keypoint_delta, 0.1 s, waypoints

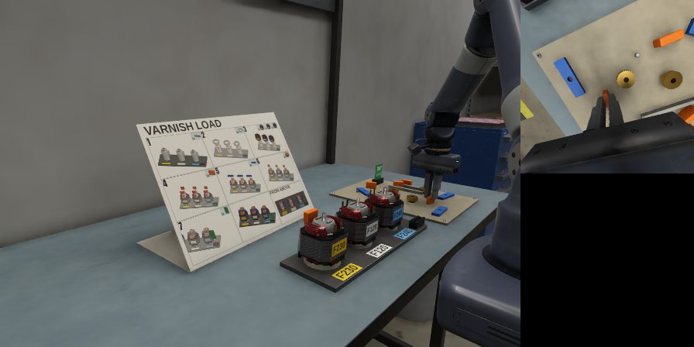R 487 303 952, -1 100 0, -63 -1 78, 9. Base. Camera 331, 0 25 97, 100 0 0

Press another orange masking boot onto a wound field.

R499499500496500508508501494 B500500500
